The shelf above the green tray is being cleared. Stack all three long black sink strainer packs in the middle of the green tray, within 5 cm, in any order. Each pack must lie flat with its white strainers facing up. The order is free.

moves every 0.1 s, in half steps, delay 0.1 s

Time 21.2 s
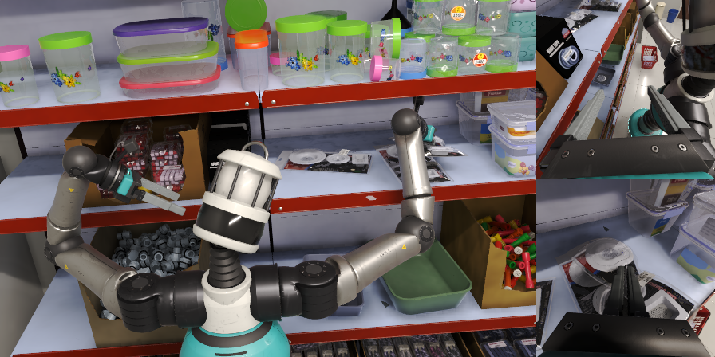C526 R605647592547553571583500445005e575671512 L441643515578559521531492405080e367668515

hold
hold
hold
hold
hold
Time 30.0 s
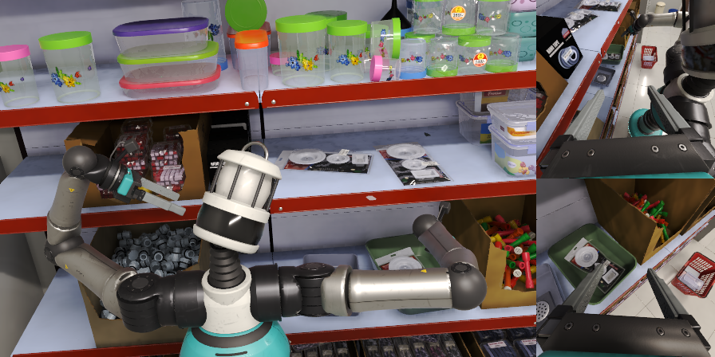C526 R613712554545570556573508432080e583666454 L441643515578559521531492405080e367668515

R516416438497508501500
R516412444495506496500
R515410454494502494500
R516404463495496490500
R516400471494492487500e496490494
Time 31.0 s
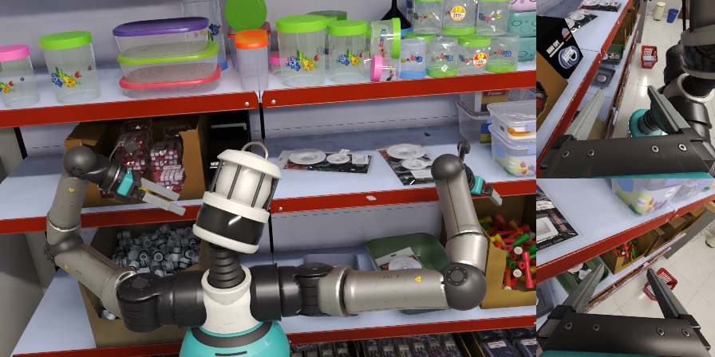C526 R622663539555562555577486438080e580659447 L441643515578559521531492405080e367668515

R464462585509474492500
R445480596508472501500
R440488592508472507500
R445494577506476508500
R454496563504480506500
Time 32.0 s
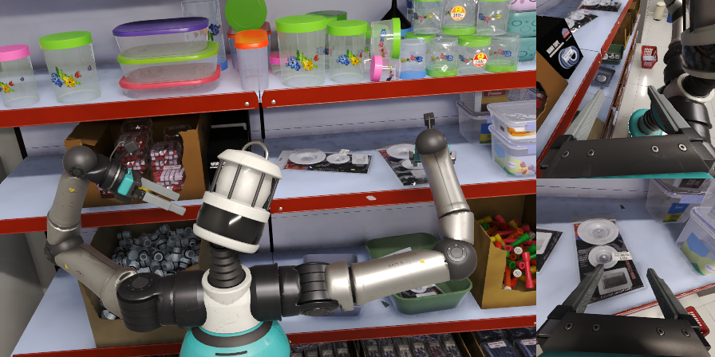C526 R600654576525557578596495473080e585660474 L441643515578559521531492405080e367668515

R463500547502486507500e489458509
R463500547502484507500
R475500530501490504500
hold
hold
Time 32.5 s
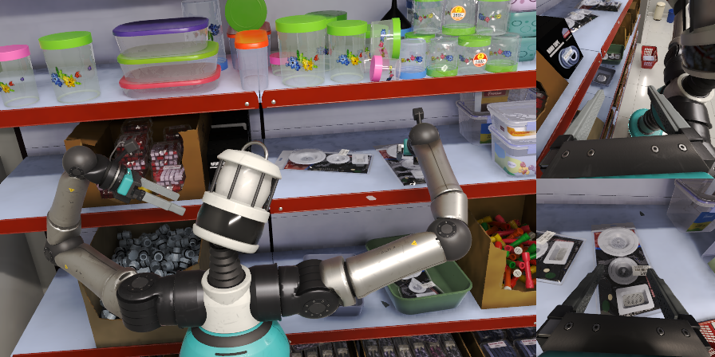C526 R592654584515557581598500482080e582652477 L441643515578559521531492405080e367668515

hold
hold
hold
R501506523497498501500
R500512546493498502500
R499524554494498500500
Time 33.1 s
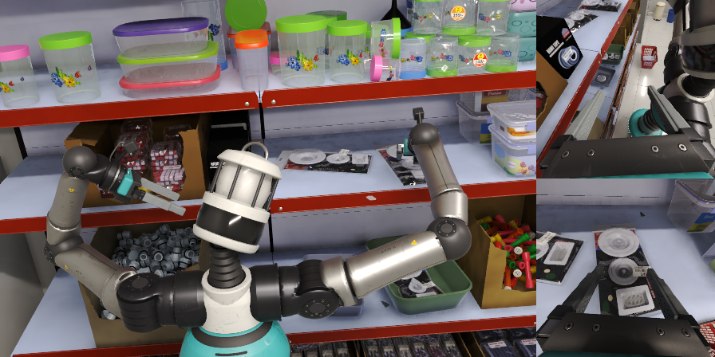C526 R593655586514558580598500482080e582650478 L441643515578559521531492405080e367668515

R499534548496498501500
R501540530497498501500
R499538515
R498526506
R501518503
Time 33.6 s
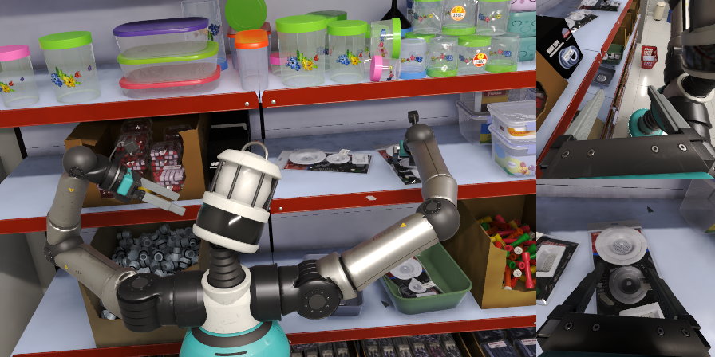C526 R592662596513561578599500484080e579646485 L441643515578559521531492405080e367668515

hold
hold
hold
hold
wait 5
R502520501
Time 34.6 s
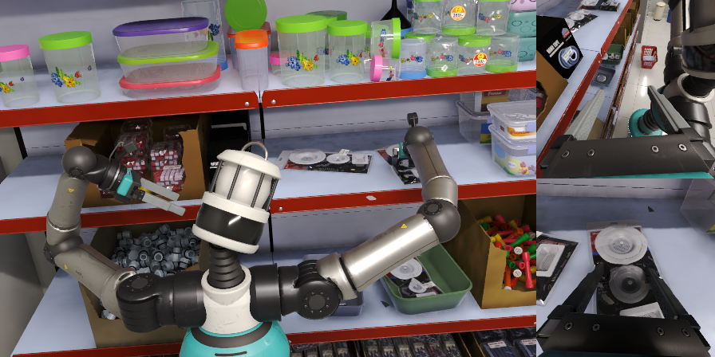C526 R592663597513560579599500484079e579646485 L441643515578559521531492405080e367668515

R502524501496500501490
R502524501496500501490
R501526503495500503490
R502524501495500503490
R502524501496500501490
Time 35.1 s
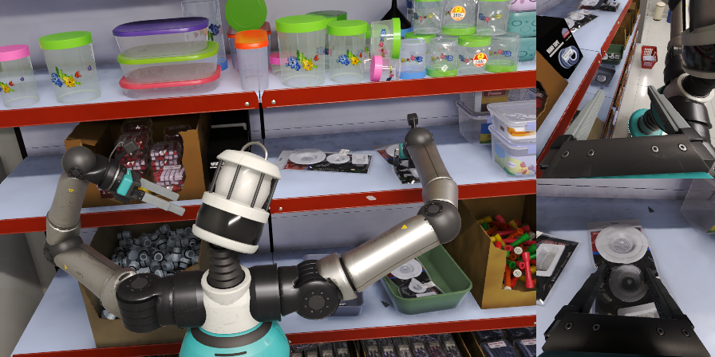C526 R592663597513559579599500484062e579647485 L441643515578559521531492405080e367668515

R502526501494500500490
R502526501493502502490
R502526501493502502490
R503526499493500502490
R504526499493500502490
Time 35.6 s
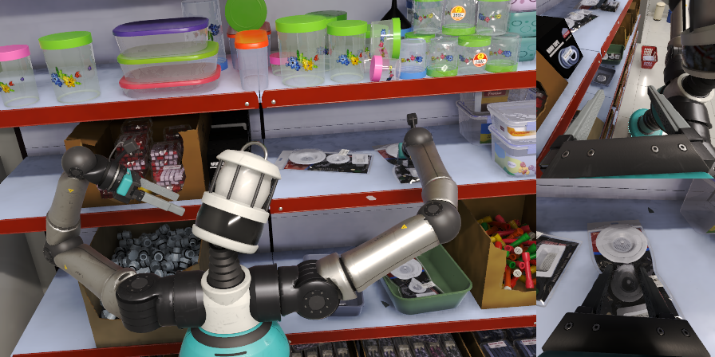C526 R591663597513559579599500484046e579647485 L441643515578559521531492405080e367668515

R504526499493500502490
R503526499493500502490
R503526499493500502490
R503526499493500502490
R503526499493502502490
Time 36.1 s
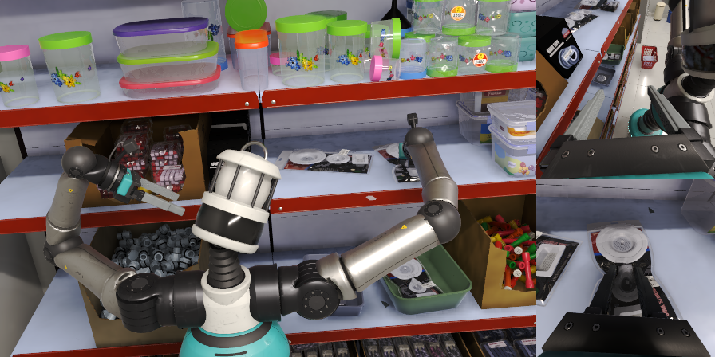C526 R592663597512559580599500485031e579647485 L441643515578559521531492405080e367668515

R504526499493502502490
R503526499493500502490
R504528499493500502490
R505526497495500503490
R503526499495502503490
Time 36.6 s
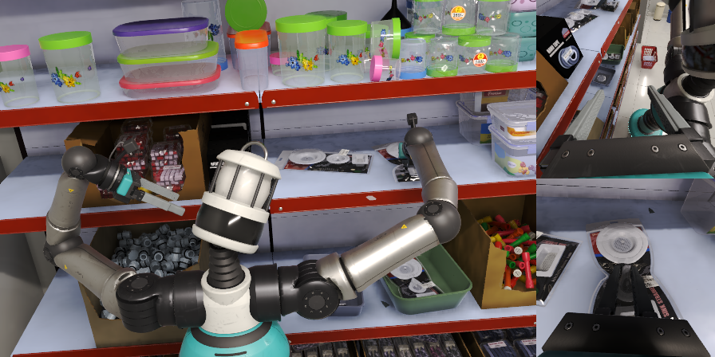C526 R592663597513559580599499485018e579646485 L441643515578559521531492405080e367668515

R503526499493502502491
R503528499493500502493
R503524499493500502493
R503508499493500502494
R503488499493500502495
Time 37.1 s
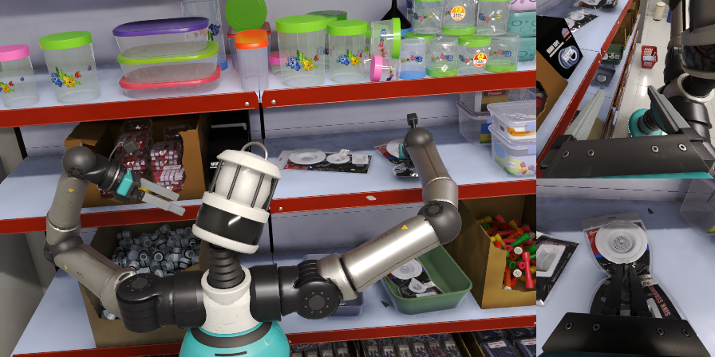C526 R592663597513559580599500484009e579647484 L441643515578559521531492405080e367668515

R503464497
R500442494500500500500
R497436491504500499500
R499442489
R501466492504500501500
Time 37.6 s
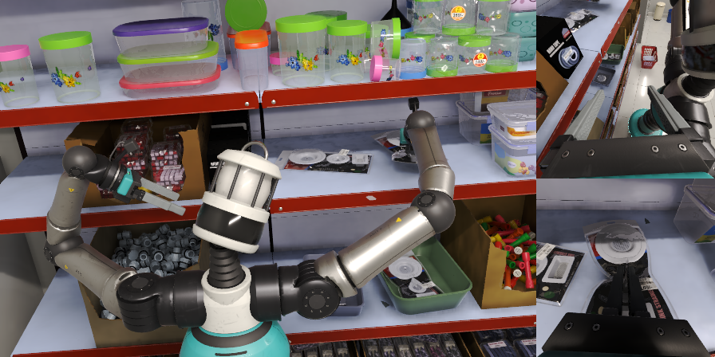C526 R592651596513560579599500484007e576641486 L441643515578559521531492405080e367668515

R499488497502500501500
hold
hold
hold
hold
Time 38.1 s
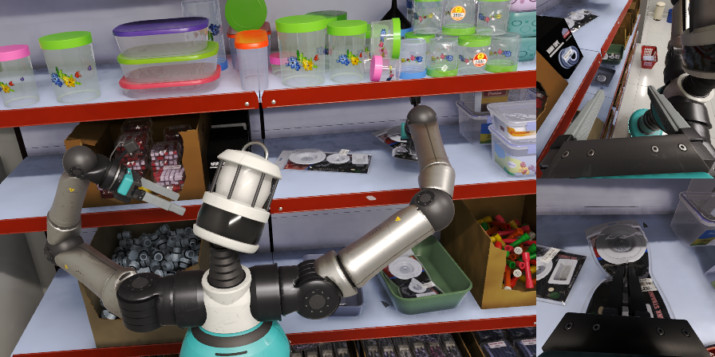C526 R592648595513559580599500484007e575640486 L441643515578559521531492405080e367668515

hold
hold
hold
hold
hold
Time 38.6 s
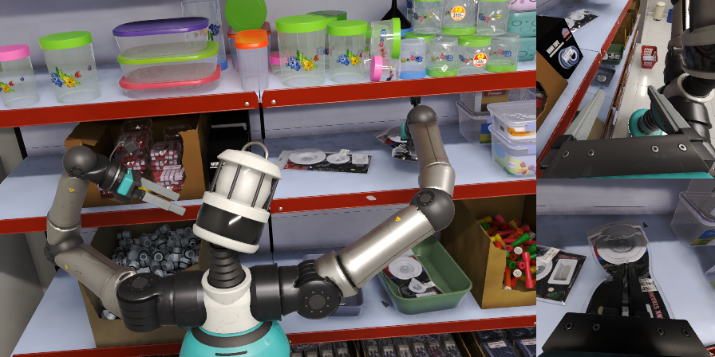C526 R592648595513559580599500484007e575640485 L441643515578559521531492405080e367668515

hold
hold
hold
hold
R506498481503510497500
R513496460506518494500
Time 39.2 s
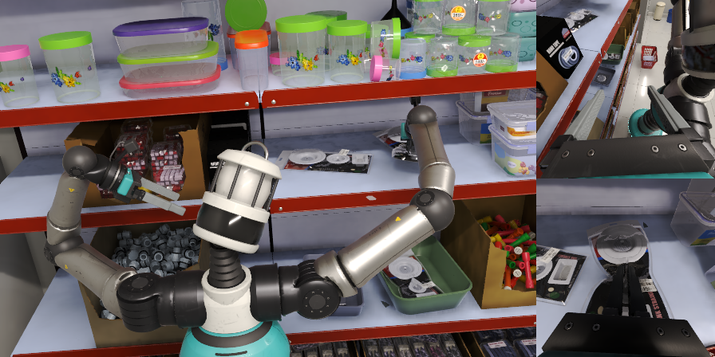C526 R592648595514559580599500483007e575640485 L441643515578559521531492405080e367668515

R518492445506522494500e518524451
R521494437506526494500
R523494423504532493500
R526494409503534492500
R527494399499534496500
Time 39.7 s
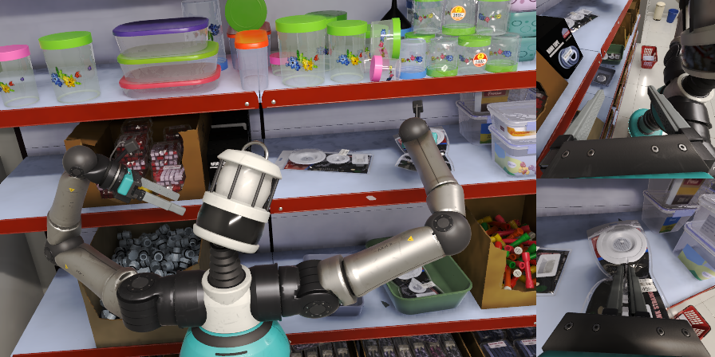C526 R598646574540552576590495457007e580647470 L441643515578559521531492405080e367668515

R526498395493532502500
R525508392484524510500
R519522397479514518500
R516554419479504518500
R514584444479498512500
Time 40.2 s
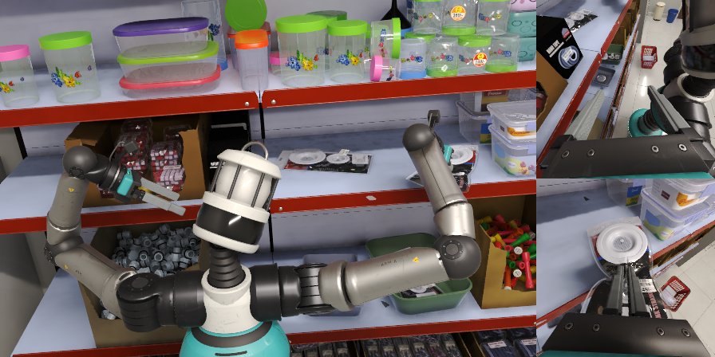C526 R604649550548563562581496442007e580650459 L441643515578559521531492405080e367668515

R513604468484492505500
R513606481487490502500
R510606489489490501500
R509608497490490499500
R509608505491490497500
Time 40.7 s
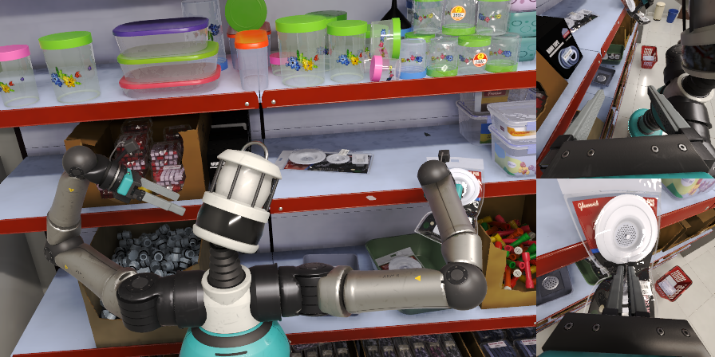C526 R608677543541571557585492449006e579658447 L441643515578559521531492405080e367668515

R508606509493488496500
R508606515495486496500
R507604523494486498500
R505602535496484499500
R504594546498484499500
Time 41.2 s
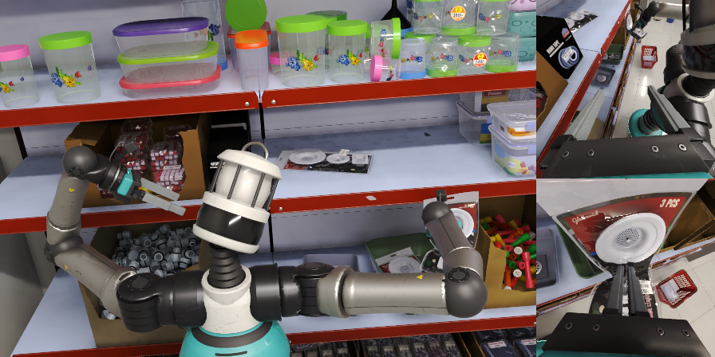C526 R610708548535573558591487461006e580662447 L441643515578559521531492405080e367668515

R501586559500482500500
R502574572501482503500
R499560586503482505500
R496546596503480505500
R494532601504480506500
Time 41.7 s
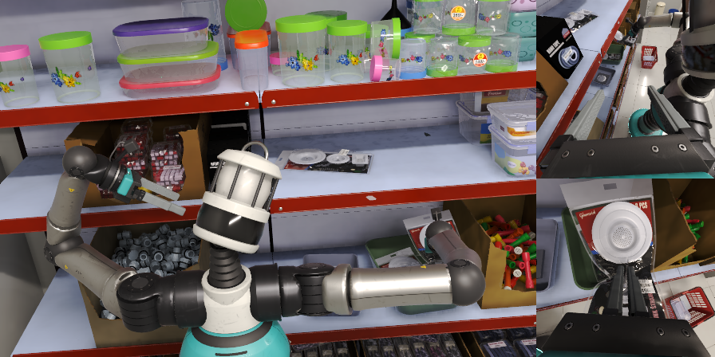C526 R610726567524573564596490476006e585668461 L441643515578559521531492405080e367668515

R493522603506482508500
R491522604507484511500
R489526604507484511500
R489538597508486509500
R489552585511490506500
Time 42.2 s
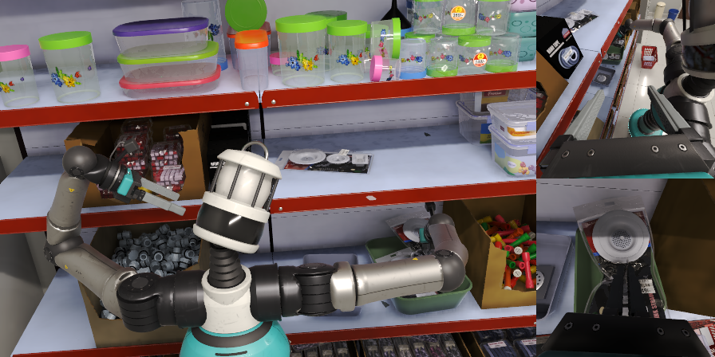C526 R608735597505570571600500493006e584682492 L441643515578559521531492405080e367668515

R488574557512498502500
R487588527513506498500
R489590507511508497500
R494580500509506497500
R496566499507506498500
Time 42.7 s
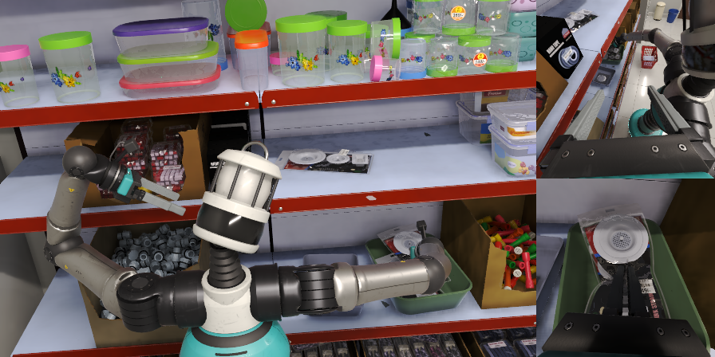C526 R605755605507564577600501491006e579691500 L441643515578559521531492405080e367668515

R499552497
R498546499
R498542499500500500540
R498526499500500500540
R501508498500500500540
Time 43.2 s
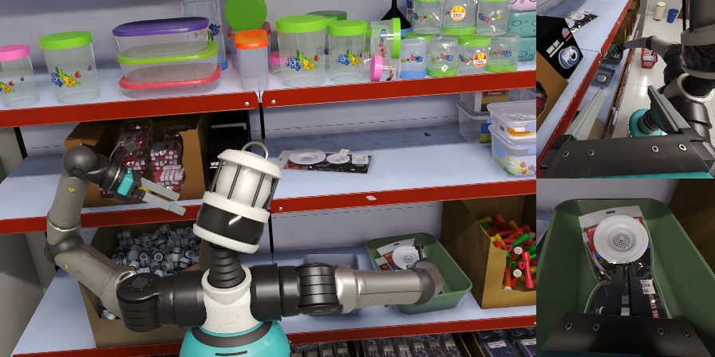C526 R604769605509562578599500489018e575701502 L441643515578559521531492405080e367668515

R502498501501500498540
R500500500500500500540
R500500500500500500538
hold
hold
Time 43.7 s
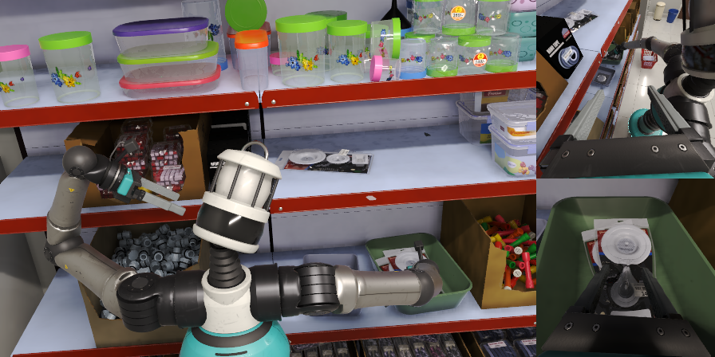C526 R604769605509562578599500489064e575702503 L441643515578559521531492405080e367668515

hold
hold
hold
hold
hold
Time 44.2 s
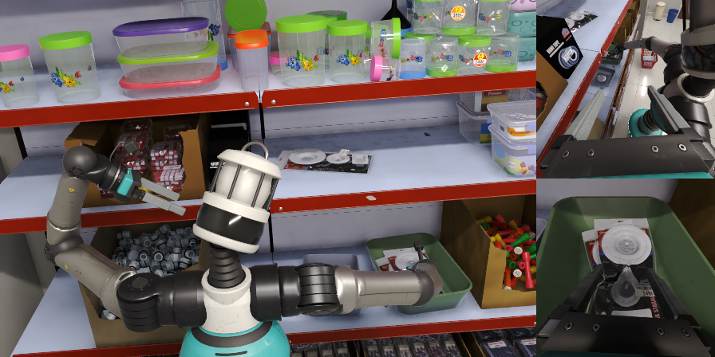C526 R604769605509562578599500489080e575702503 L441643515578559521531492405080e367668515

hold
hold
hold
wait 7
R499478496
R497454489500498500500
